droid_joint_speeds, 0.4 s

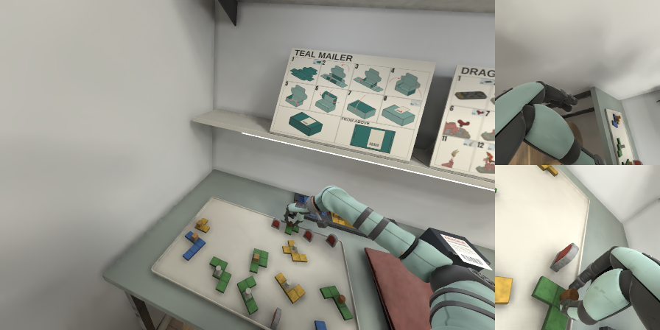R joints -1 73 15 100 104 -67 -1, 456 -484 34, 0 1 -100, 93 37 0, 6, tips 13 25 104, 13 51 105, 5 37 58. L joints -58 9 37 137 154 -80 46, 164 295 115, 35 -92 15, -85 -24 47, 81, tips 13 10 103, 18 -89 104, 3 -90 105. Torso joints 164. Base. Head -33 18. Camera 194 -51 524, 71 -51 -49, -52 -84 12

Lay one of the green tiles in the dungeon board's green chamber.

[-0.40, 0.22, 0.55, 0.04, 0.20, -0.13, 0.28, 1.00, 0.000, 0.000, 0.000, 0.000, 0.000, 0.000, 0.000, 0.000, -0.004, 0.00, 0.00, 0.00, 0.00, 0.00, 0.00, 0.00, 0.00, 0.000, 0.000, 0.000, 0.000, 0.000, 0.000, 0.000, 0.000, 0.000, 0.000, 0.000, 0.000, 0.000, 0.00, 0.00]
